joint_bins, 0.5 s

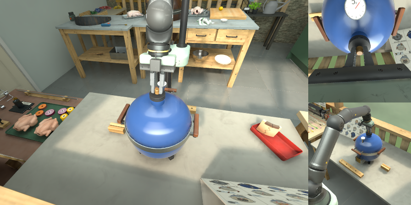R joints -14 42 -3 63 -1 61 12, 723 135 336, 25 0 -97, -1 100 0, 18. Torso joints 582. Base. Camera 1109 236 644, -70 -21 -68, -25 97 -4

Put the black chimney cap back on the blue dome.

128 125 128 117 128 142 128 83 128 128 128 128
